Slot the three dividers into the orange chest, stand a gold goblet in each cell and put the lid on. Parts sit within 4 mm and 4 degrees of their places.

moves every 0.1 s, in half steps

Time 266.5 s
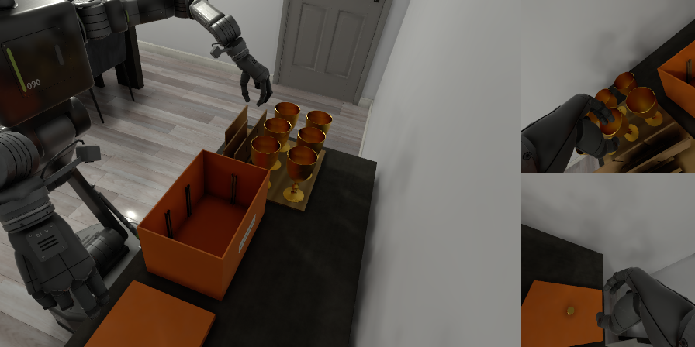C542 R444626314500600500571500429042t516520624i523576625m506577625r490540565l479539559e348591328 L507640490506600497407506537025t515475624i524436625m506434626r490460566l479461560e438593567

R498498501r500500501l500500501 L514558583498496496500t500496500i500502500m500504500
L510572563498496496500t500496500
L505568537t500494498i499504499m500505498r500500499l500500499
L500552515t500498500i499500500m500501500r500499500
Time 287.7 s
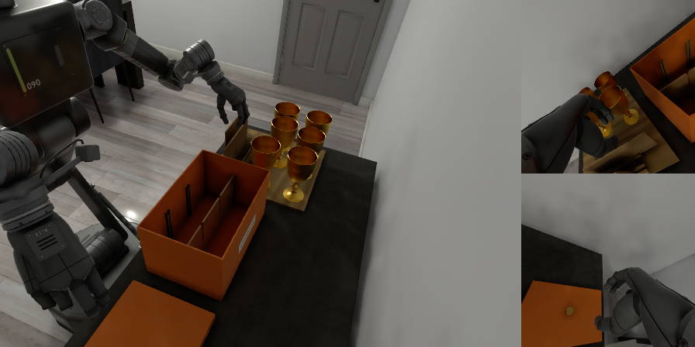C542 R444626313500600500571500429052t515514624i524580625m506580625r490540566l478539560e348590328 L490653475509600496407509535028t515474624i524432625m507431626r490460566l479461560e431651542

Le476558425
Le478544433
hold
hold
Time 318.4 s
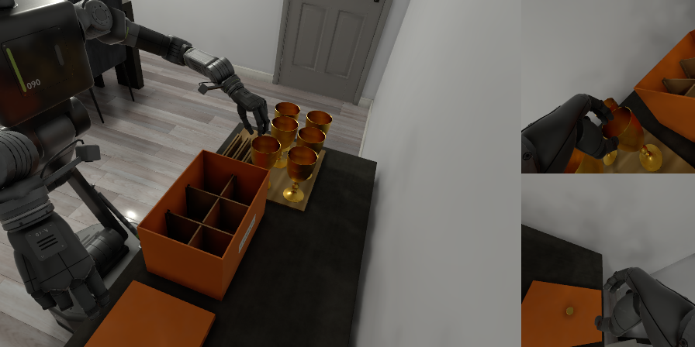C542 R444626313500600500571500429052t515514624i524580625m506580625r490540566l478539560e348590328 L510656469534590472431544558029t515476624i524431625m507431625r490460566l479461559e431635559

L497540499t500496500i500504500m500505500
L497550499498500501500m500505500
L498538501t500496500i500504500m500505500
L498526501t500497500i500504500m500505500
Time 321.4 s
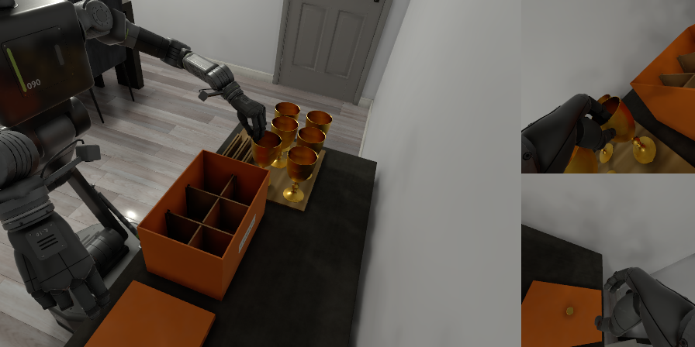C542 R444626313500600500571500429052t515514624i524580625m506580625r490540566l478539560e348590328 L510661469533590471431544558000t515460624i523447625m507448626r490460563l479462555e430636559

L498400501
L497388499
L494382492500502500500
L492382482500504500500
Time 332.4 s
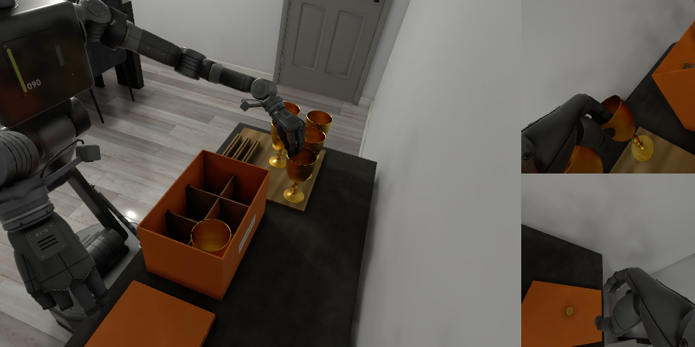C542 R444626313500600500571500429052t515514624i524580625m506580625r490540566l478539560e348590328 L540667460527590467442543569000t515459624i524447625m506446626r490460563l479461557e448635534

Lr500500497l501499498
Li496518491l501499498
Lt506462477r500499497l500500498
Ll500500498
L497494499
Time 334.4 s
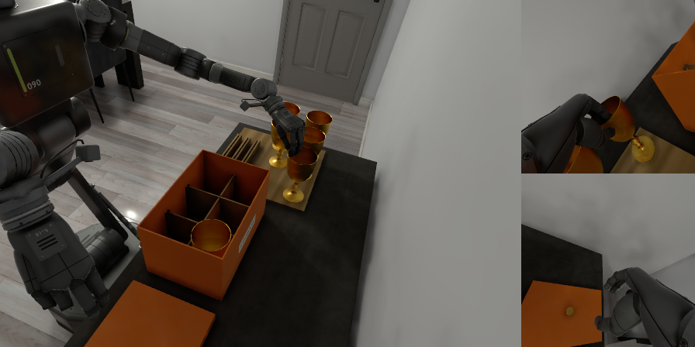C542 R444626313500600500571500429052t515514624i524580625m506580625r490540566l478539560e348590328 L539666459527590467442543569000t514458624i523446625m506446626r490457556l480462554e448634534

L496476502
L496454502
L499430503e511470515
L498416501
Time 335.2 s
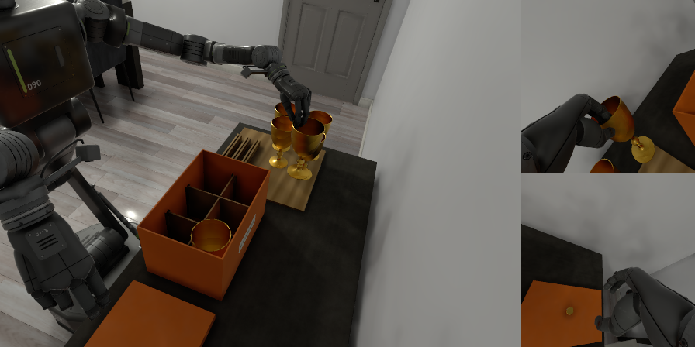C542 R444626313500600500571500429052t515514624i524580625m506580625r490540566l478539560e348590328 L538636458527590467442543569000t514458624i523446625m506446626r490457556l480462554e452623538

L466392467499506498500
L453404453500508500500
L439424439500510500500
L428440429500510500500e512480482
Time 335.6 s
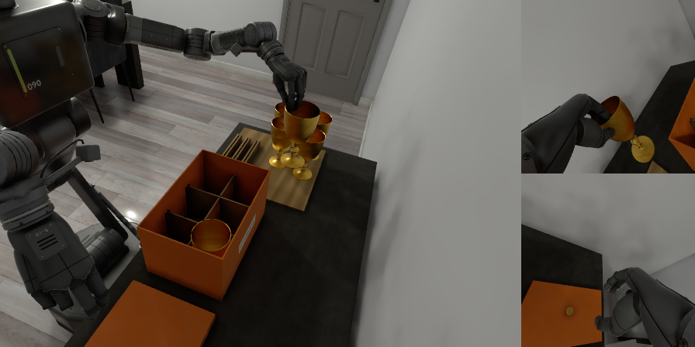C542 R444626313500600500571500429052t515514624i524580625m506580625r490540566l478539560e348590328 L529618448526590465446543572000t514458624i523446625m506446626r490457556l480462554e455617535

L423462422500512500500e510488478
L420478419500512500500
L419490417500514500500
L416494416499514498500
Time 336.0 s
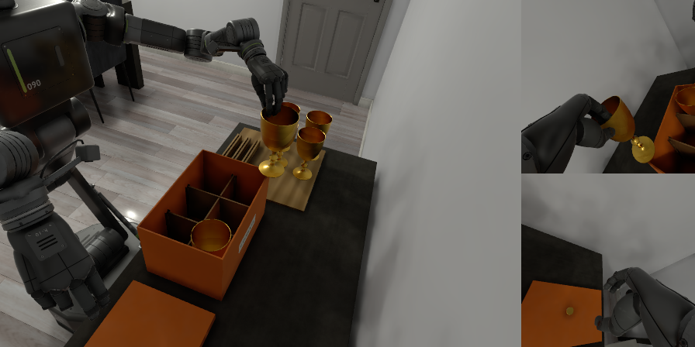C542 R444626313500600500571500429052t515514624i524580625m506580625r490540566l478539560e348590328 L513615432523590464453543577000t515458624i523446625m506446626r490457556l480462554e457616530

L419496417497512499500
L416498416498512501500
L420500419500512500500
L423502422500512500500
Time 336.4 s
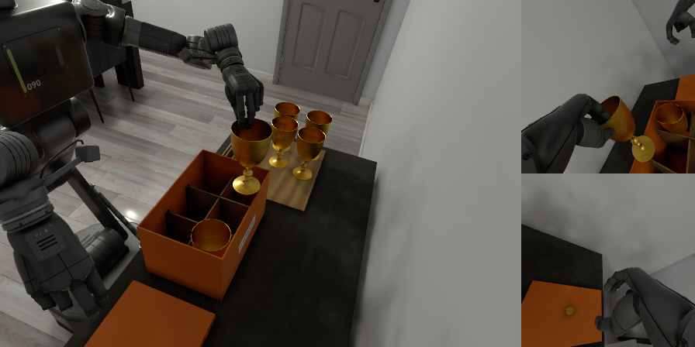C542 R444626313500600500571500429052t515514624i524580625m506580625r490540566l478539560e348590328 L497615415520590462459543581000t515458624i523446625m506446626r490457556l480462554e459618521

L439506439500510500500
L455506456
L476502480
L489500496
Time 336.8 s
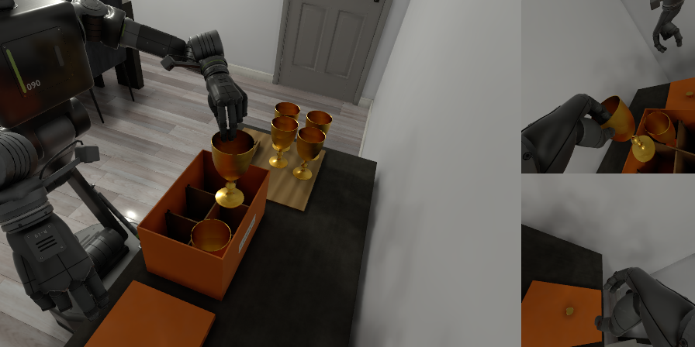C542 R444626313500600500571500429052t515514624i524580625m506580625r490540566l478539560e348590328 L490617406518591462462542582000t515458624i523446625m506446626r490457556l480462554e459620514

hold
hold
hold
hold
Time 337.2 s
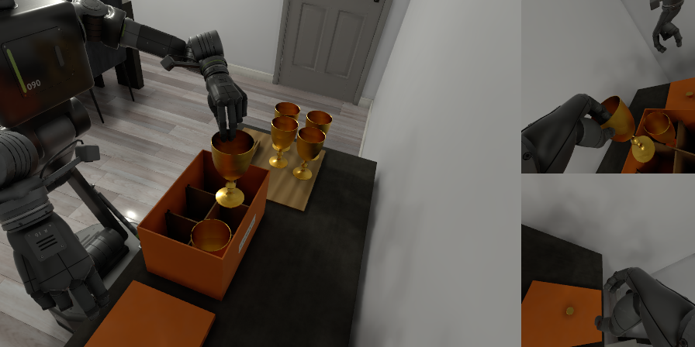C542 R444626313500600500571500429052t515514624i524580625m506580625r490540566l478539560e348590328 L489617407518591462462542582000t514458624i523446625m506446626r490457556l480462554e459620514

hold
hold
L500498504
hold
hold
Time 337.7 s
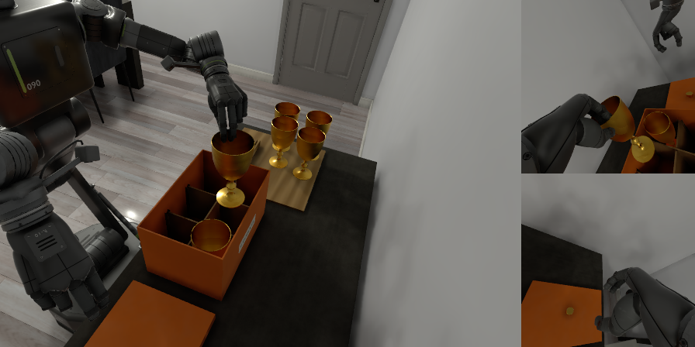C542 R444626313500600500571500429052t515514624i524580625m506580625r490540566l478539560e348590328 L490617407518591462462542582000t514458624i523446625m506446626r490457556l480462554e459620514

hold
L497524503
L497552503
L497582503e484538518
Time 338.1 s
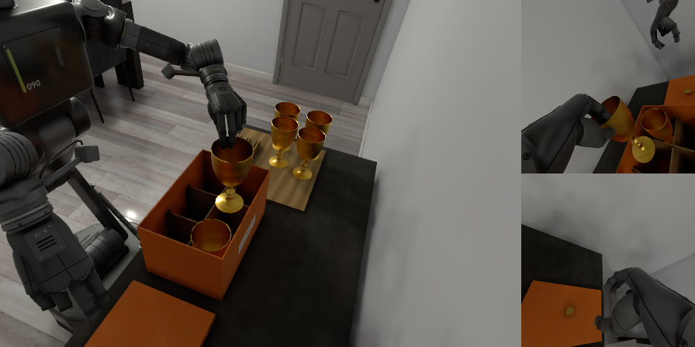C542 R444626313500600500571500429052t515514624i524580625m506580625r490540566l478539560e348590328 L489624407518591462462542582000t514458624i523446625m506446626r490457556l480462554e458623515

L500592504
L500604504
L500608504
L497602503
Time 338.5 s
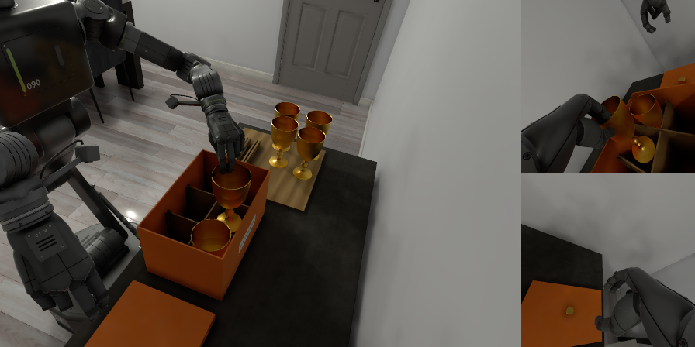C542 R444626313500600500571500429052t515514624i524580625m506580625r490540566l478539560e348590328 L490645407518591462462542582000t515458624i523446625m506446626r490457556l480462554e453632518

L496592502
L498580501
L499568503
L500558504
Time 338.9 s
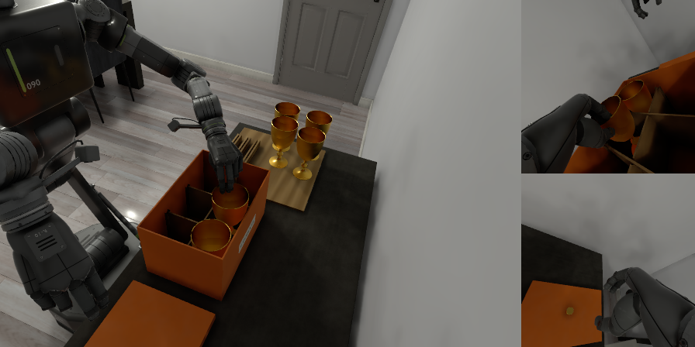C542 R444626313500600500571500429052t515514624i524580625m506580625r490540566l478539560e348590328 L490660407518591462462542582000t515458624i523446625m506446626r490457556l480462554e449639519

L497548503
L499528503
hold
L499496503
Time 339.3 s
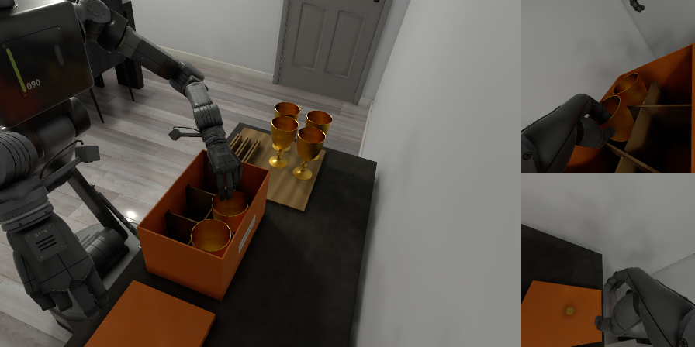C542 R444626313500600500571500429052t515514624i524580625m506580625r490540566l478539560e348590328 L490667407518591462462542582000t515458624i523446625m506446626r490457556l480462554e447642519

hold
hold
L500502500
L499506498
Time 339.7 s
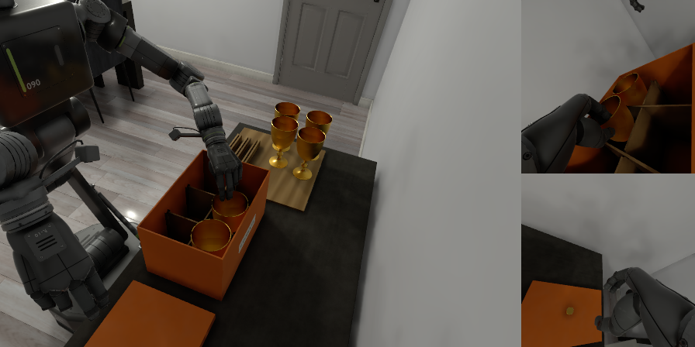C542 R444626313500600500571500429052t515514624i524580625m506580625r490540566l478539560e348590328 L490667407518591462462542582000t515458624i523446625m506446626r490457556l480462554e447642519

hold
hold
L499496503
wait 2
Lt498500499i500492501m501492500l500500501
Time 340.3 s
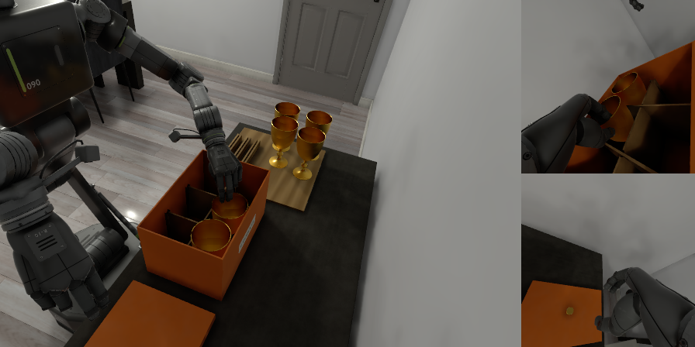C542 R444626313500600500571500429052t515514624i524580625m506580625r490540566l478539560e348590328 L490668406518591462462542582000t515458624i523446625m506446626r490457556l480462554e447642519

Lt496517500
Lt497516499i499492500m501492499
L499498503t497519500i500492500m501493500
L499500503t499505500i500496499m499497500
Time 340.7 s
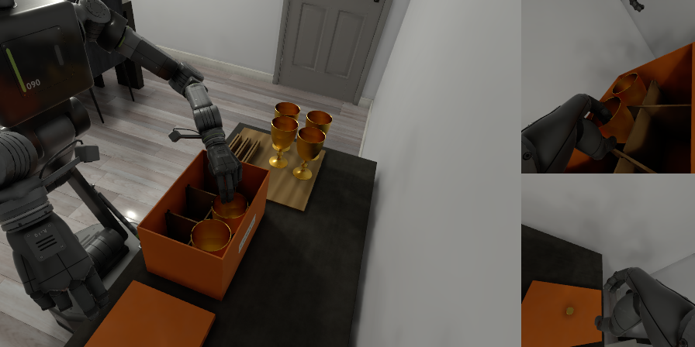C542 R444626313500600500571500429052t515514624i524580625m506580625r490540566l478539560e348590328 L490668406518590462462543582025t511476623i523435625m507436626r490457556l479462555e447642519

Lt500497501i499500500m498500500
Lt500493501
Lm498501500
Lt500497500
hold
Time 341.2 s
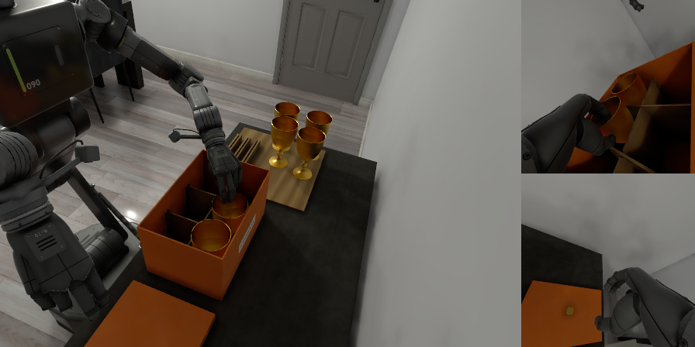C542 R444626313500600500571500429052t515514624i524580625m506580625r490540566l478539560e348590328 L490668406518590462462543582018t511470624i521437625m504437626r490457556l479462555e447643519

hold
L499470503t504506500i502495500m502495500r500502510l500500503
L500440504m502494500
L502406510500498500500
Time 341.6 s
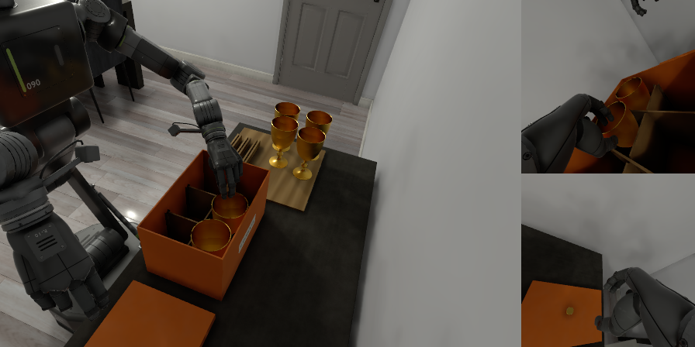C542 R444626313500600500571500429052t515514624i524580625m506580625r490540566l478539560e348590328 L490661406518590462462543582027t514474624i523432625m506432626r490460565l479462557e448641519

L504396520500494500500i501498500l500499501e527456508
L515410550500482500500l500499501
L527440582500472500500
L534472603500464500500l500500501
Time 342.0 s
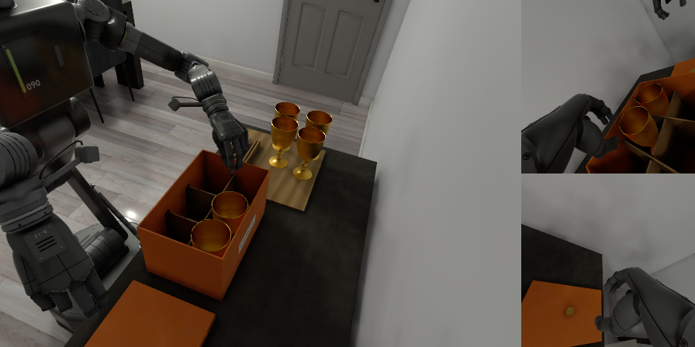C542 R444626313500600500571500429052t515514624i524580625m506580625r490540566l478539560e348590328 L493646415522590464453543577029t515475624i524431625m506431626r490459566l479461558e451635524

L535490611500460500500l500500501
L536498613500458500500
L537498610500460500500
L539498610500460500500
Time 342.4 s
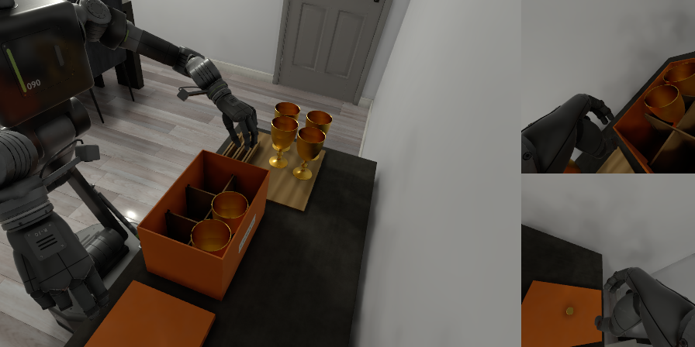C542 R444626313500600500571500429052t515514624i524580625m506580625r490540566l478539560e348590328 L501645439532590472432543559029t515475624i524431625m506431626r490459566l478461559e446635538

L537498610500458500500
L537498610501458497500e476488556
L537498610501460497500
L537498610500460500500
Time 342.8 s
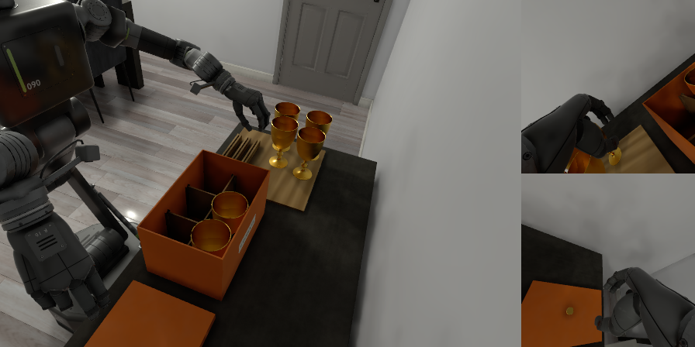C542 R444626313500600500571500429052t515514624i524580625m506580625r490540566l478539560e348590328 L508645459539590481420544541029t515475624i524431625m506431626r490459566l478461559e441633549

L537498610500460500500
L539498612500458500500
L539500610502458499500
L539500610502458499500
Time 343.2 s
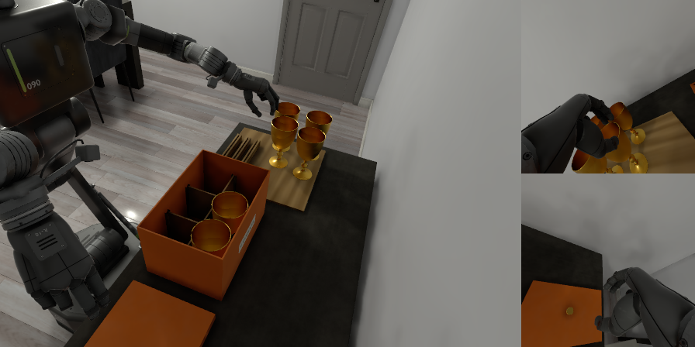C542 R444626313500600500571500429052t515514624i524580625m506580625r490540566l478539560e348590328 L517645484543590494411544514029t515475624i524431625m506431626r490459566l478461559e436631557

L536498609500460500500e488480527
L539496610500460500500e490478526
L536500609500460500500e491484519
L535518601499462498500e490496511
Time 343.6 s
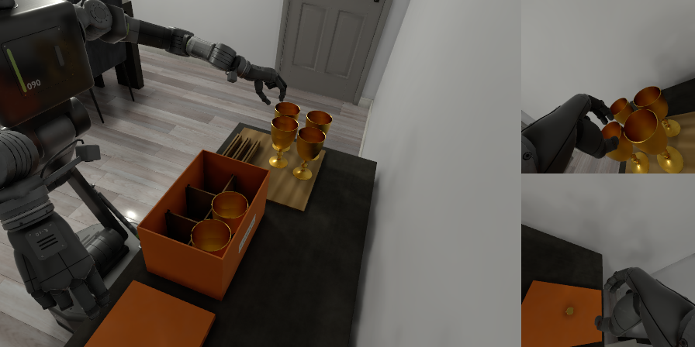C542 R444626314500600500571500429052t515514624i524580625m506580625r490540566l478539560e348590328 L525646506543590505411543489029t515475624i524431625m506431626r490459566l478461559e434627562

L529538588501466497500e490504507
L517550556502478499500
L507548525
L501532506500498500500
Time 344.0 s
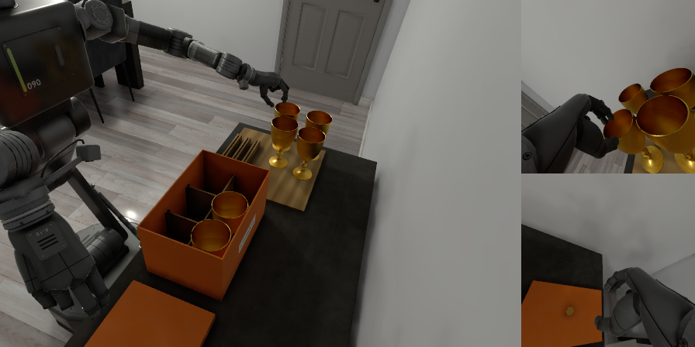C542 R444626314500600500571500429052t515514624i524580625m506580625r490540566l478539560e348590328 L528654516542590511413544478029t515475624i524431625m506431626r490459566l478461559e432629563

hold
hold
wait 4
L497498497
hold
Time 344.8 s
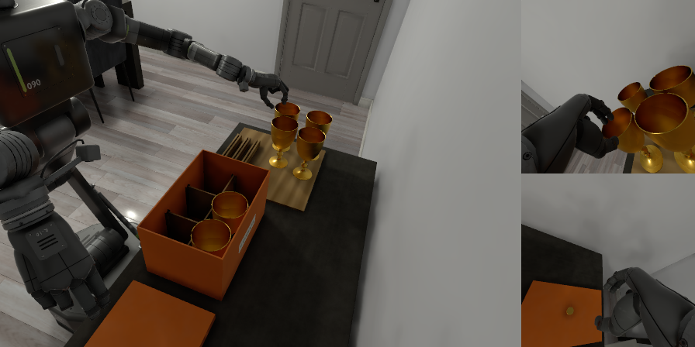C542 R444626313500600500571500429052t515514624i524580625m506580625r490540566l478539560e348590328 L529656516542590511413544477029t515475624i524431625m506431626r490459566l478461559e432630563

hold
hold
L496518502t500497500i500503500m500503500
L496538500500498500500t500495500i500505500m500506500
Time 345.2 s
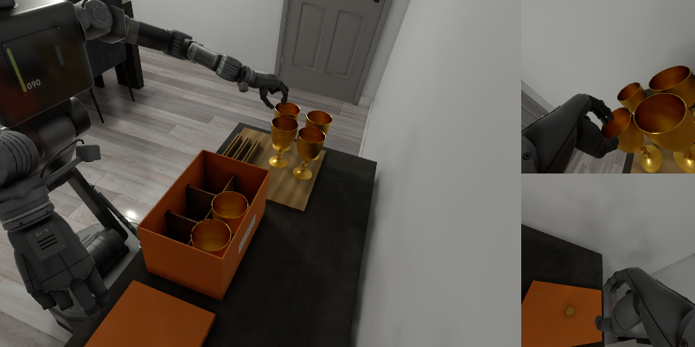C542 R444626313500600500571500429052t515514624i524580625m506580625r490540566l478539560e348590328 L528657516543590511413544477028t515475624i524432625m506431626r490459566l478461559e432630563

L496548500i500505500
L497540499t500496500i500505500m500506500
L498526501t500496500i500505500m500506500
L498514501t500496500i500505500m500506500
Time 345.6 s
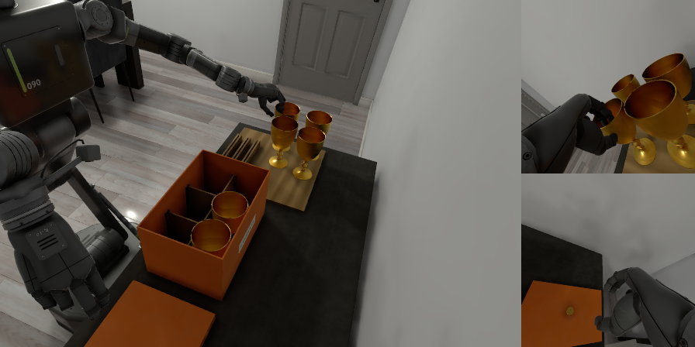C542 R444626314500600500571500429052t515514624i524580625m506580625r490540566l478539560e348590328 L528665516542590512413544477017t515470624i524438625m506438626r490459566l478461559e430634561

Lt500496500i500505500m500506500
Lt500496500i500505500m500506500
Lt500496500i500505500m500506500
Lt500495500i500506500m500501499
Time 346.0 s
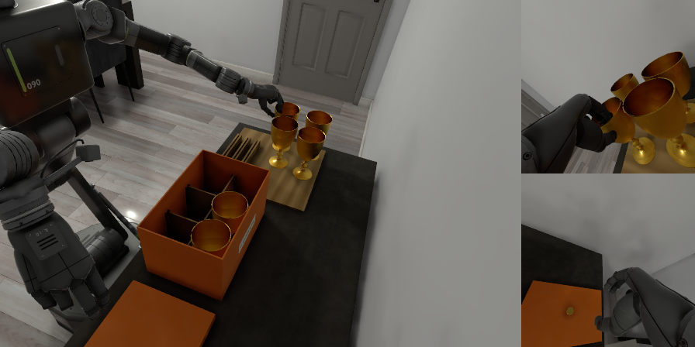C542 R444626314500600500571500429052t515514624i524580625m506580625r490540566l478539560e348590328 L528666516542590512413544477004t515465624i524445626m506446626r490459566l478461559e430634561

Lt500499500m500502499
Lt501485494i498507496m500509495r500500498l501499499
Lt504470486i496513493m499516491r500500497l501499498
Lt506460477i495517490m498521487l501499497
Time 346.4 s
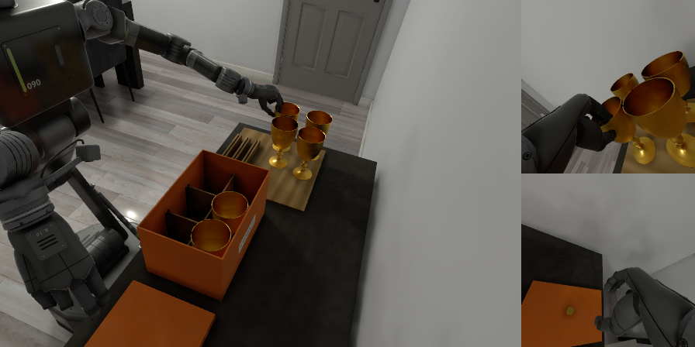C542 R444626314500600500571500429052t515514624i524580625m506580625r490540566l478539560e348590328 L528666516542590512413544477000t515462624i524447625m506447625r490459565l479461558e430634561

Lt506463479r500500497
Li495518491r500500497l500500498
Lr500500497l500500498
Lr500500497l500500498
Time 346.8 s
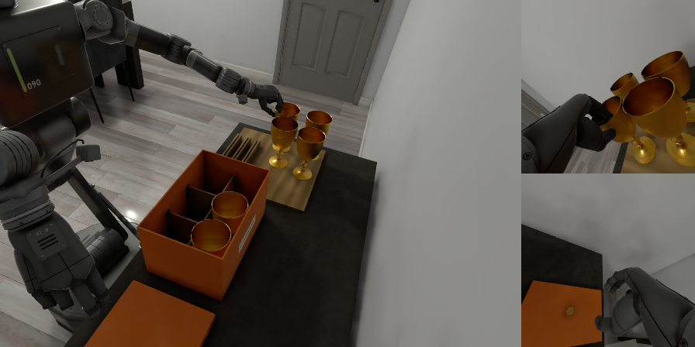C542 R444626314500600500571500429052t515514624i524580625m506580625r490540566l478539560e348590328 L528666516542590512413544477000t515461623i525448625m506447625r490459561l479460556e430634561

hold
Lm498521487r500499497l500499498
L498494501
hold
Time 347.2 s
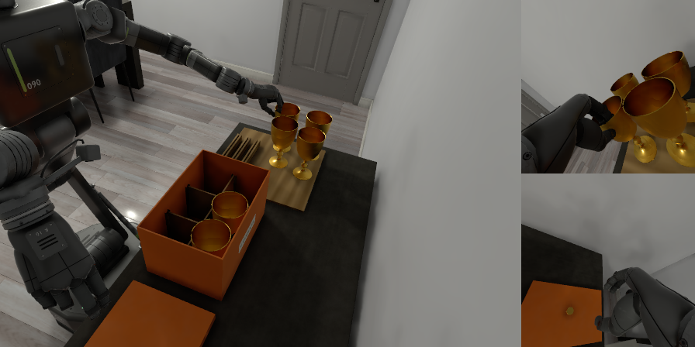C542 R444626314500600500571500429052t515514624i524580625m506580625r490540566l478539560e348590328 L528666516542590512413544477000t515461623i526448624m507447626r490459558l478459553e430634561

Lr499499498l500499498
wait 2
L497496499l502503503
Lr500499500
hold
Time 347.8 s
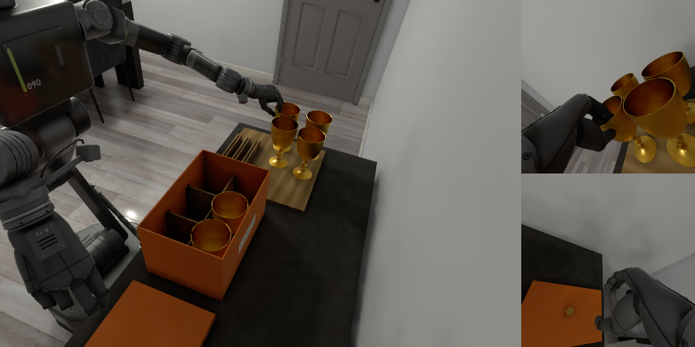C542 R444626314500600500571500429052t515514624i524580625m506580625r490540566l478539560e348590328 L528666516542590512413544477000t515461623i526448624m507447626r490458557l479461553e430634561

hold
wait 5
L498474501
L498452501
L498426501
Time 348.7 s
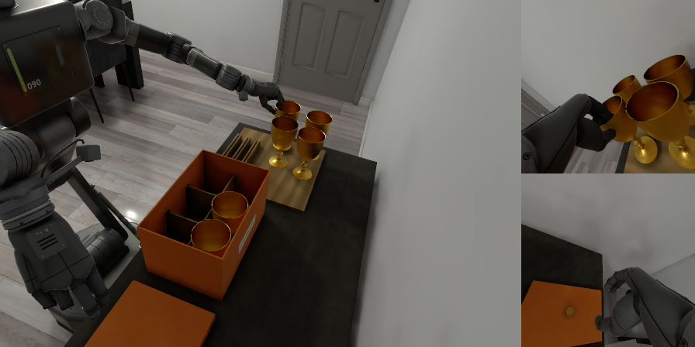C542 R444626314500600500571500429052t515514624i524580625m506580625r490540566l478539560e348590328 L528662516542590512413544477000t515461623i526448624m507447626r490457557l479461554e431633562

L496412500e515466509
L497392499e518460507
L497380499
L497374499
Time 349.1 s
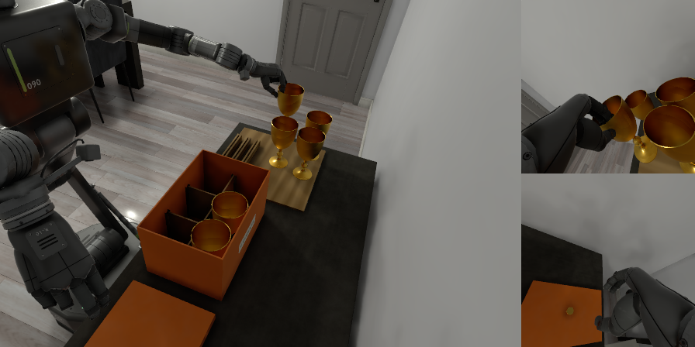C542 R444626314500600500571500429052t515514624i524580625m506580625r490540566l478539560e348590328 L528643516542590512413544477000t515461623i526448624m507447626r490457557l479461554e434626563

L497376497
L489380481500506500500
L480394459500510500500
L469424428500518500500
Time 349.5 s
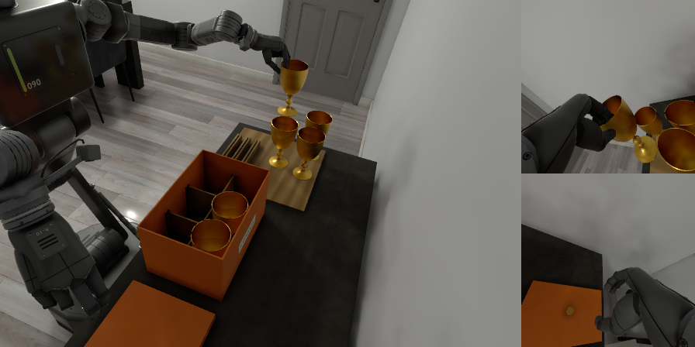C542 R444626314500600500571500429052t515514624i524580625m506580625r490540566l478539560e348590328 L527623513542590510412543478000t515461623i526448624m507447626r490457557l479461554e440621559

L461454406499522498500e531500461
L455480391502526499500e528510458
L453492390502526499500e526512454
L454496387500526500500e527516447
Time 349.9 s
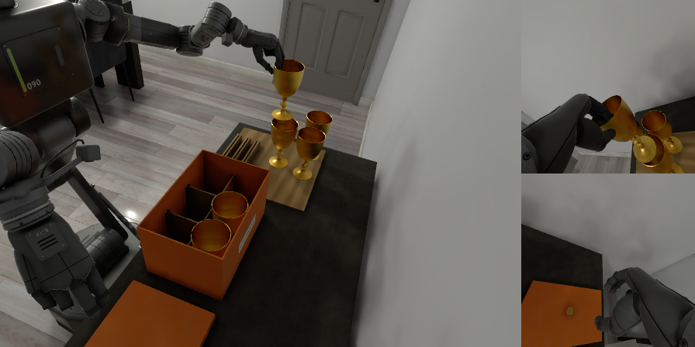C542 R444626313500600500571500429052t515514624i524580625m506580625r490540566l478539560e348590328 L519615492543590504410543494000t515461623i526448624m507447626r490457557l479461554e446622550

L454496387500526500500e527516442
L454496389500526500500e527514441
L453496390500528500500
L453496390500528500500
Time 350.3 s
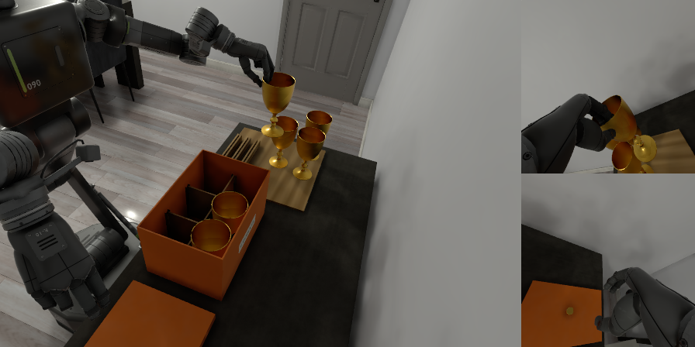C542 R444626313500600500571500429052t515514624i524580625m506580625r490540566l478539560e348590328 L510615469543590496410543511000t515461623i526448624m507447626r490457557l479461554e451624538

L455498391500526500500
L455496391500526500500
L455498391498526501500
L455500391497526499500e512502432
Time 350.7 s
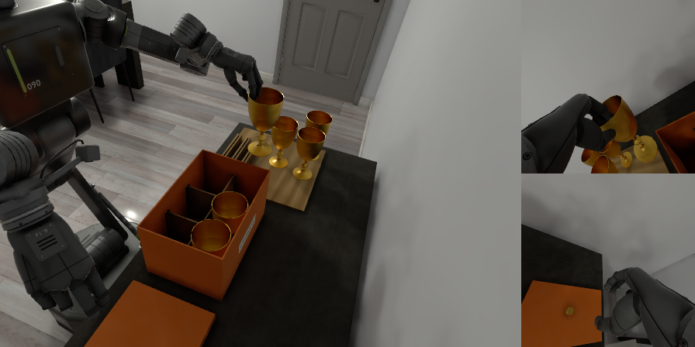C542 R444626313500600500571500429052t515514624i524580625m506580625r490540566l478539560e348590328 L501615446541591489414542527000t515461623i526448624m507447626r490457557l479461554e455626524

L458504396499524498500
L464506417500520500500
L475506441500514500500
L486504471
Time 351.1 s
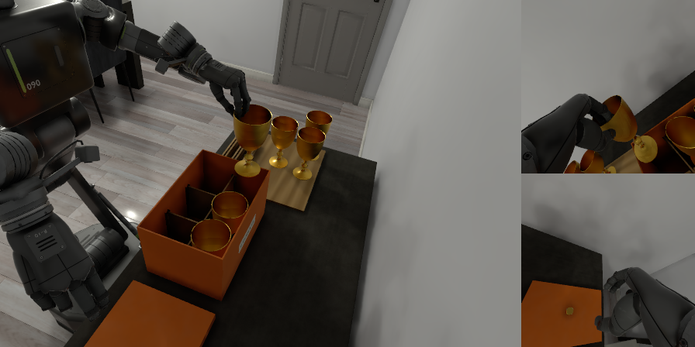C542 R444626313500600500571500429052t515514624i524580625m506580625r490540566l478539560e348590328 L495616428539591484418542539000t515461623i526448624m507447626r490457557l479461554e456627512

hold
hold
hold
hold
